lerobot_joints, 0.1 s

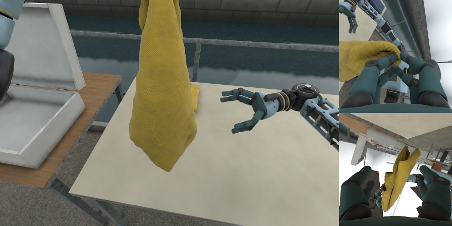R joints 64 41 -62 62 -32 89 -17, 524 -127 240, -25 95 -17, -91 -29 -28, 99, tips 19 -58 131, 19 58 131, -19 58 131, -19 -57 131. L joints 107 29 -53 58 -31 108 -69, 416 94 590, -43 -80 -42, -52 -17 84, 0, tips 19 15 130, 19 -1 130, -19 -5 131, -19 4 132. Torso joints 692. Base. Head 9 45. Camera 135 12 595, 70 11 -70, 15 -99 0
{"right_j1.pos": 64.1, "right_j2.pos": 40.8, "right_j3.pos": -62.3, "right_j4.pos": 61.6, "right_j5.pos": -31.8, "right_j6.pos": 88.5, "right_j7.pos": -17.2, "right_grip.pos": 89, "right_thumb_x.pos": 18.9, "right_thumb_y.pos": -57.6, "right_thumb_z.pos": 130.8, "right_index_x.pos": 18.6, "right_index_y.pos": 57.8, "right_index_z.pos": 131.3, "right_middle_x.pos": -18.6, "right_middle_y.pos": 58.1, "right_middle_z.pos": 131.4, "right_ring_x.pos": -18.6, "right_ring_y.pos": -57.4, "right_ring_z.pos": 131.1, "left_j1.pos": 107.3, "left_j2.pos": 29.1, "left_j3.pos": -53.3, "left_j4.pos": 57.8, "left_j5.pos": -30.5, "left_j6.pos": 107.6, "left_j7.pos": -68.9, "left_grip.pos": 0, "left_thumb_x.pos": 19.5, "left_thumb_y.pos": 14.7, "left_thumb_z.pos": 129.5, "left_index_x.pos": 18.6, "left_index_y.pos": -1.0, "left_index_z.pos": 130.0, "left_middle_x.pos": -18.6, "left_middle_y.pos": -5.1, "left_middle_z.pos": 131.4, "left_ring_x.pos": -18.6, "left_ring_y.pos": 4.5, "left_ring_z.pos": 131.5, "t1.pos": 692.0, "forward.pos": 0.0, "left.pos": 0.0, "turn_left.pos": 0.0, "pan.pos": 8.5, "tilt.pos": 44.6}

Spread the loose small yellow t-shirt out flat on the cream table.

{"right_j1.pos": 62.1, "right_j2.pos": 43.1, "right_j3.pos": -64.4, "right_j4.pos": 65.5, "right_j5.pos": -29.1, "right_j6.pos": 86.7, "right_j7.pos": -17.2, "right_grip.pos": 69, "right_thumb_x.pos": 18.9, "right_thumb_y.pos": -44.7, "right_thumb_z.pos": 130.8, "right_index_x.pos": 18.6, "right_index_y.pos": 46.6, "right_index_z.pos": 131.3, "right_middle_x.pos": -18.6, "right_middle_y.pos": 47.1, "right_middle_z.pos": 131.4, "right_ring_x.pos": -18.6, "right_ring_y.pos": -45.2, "right_ring_z.pos": 131.1, "left_j1.pos": 108.3, "left_j2.pos": 28.3, "left_j3.pos": -53.3, "left_j4.pos": 56.3, "left_j5.pos": -30.5, "left_j6.pos": 108.1, "left_j7.pos": -68.7, "left_grip.pos": 0, "left_thumb_x.pos": 19.0, "left_thumb_y.pos": -4.9, "left_thumb_z.pos": 120.6, "left_index_x.pos": 18.6, "left_index_y.pos": 27.2, "left_index_z.pos": 108.6, "left_middle_x.pos": -18.6, "left_middle_y.pos": 26.9, "left_middle_z.pos": 108.4, "left_ring_x.pos": -18.6, "left_ring_y.pos": -27.7, "left_ring_z.pos": 108.1, "t1.pos": 691.7, "forward.pos": 0.0, "left.pos": 0.0, "turn_left.pos": 0.0, "pan.pos": 8.5, "tilt.pos": 44.5}
